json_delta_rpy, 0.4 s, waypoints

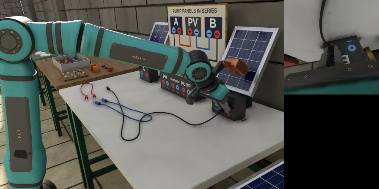R 760 -232 54, 56 0 -83, 0 100 0, 14. Camera 116 -856 459, 42 84 -35, 87 -48 -10

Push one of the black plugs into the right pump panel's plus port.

{"arm": {"position": {"x": -0.4, "y": 0.5, "z": 0.1}, "rotation": {"roll": -0.2, "pitch": -0.5, "yaw": 0.0}, "grip": 0.26}}
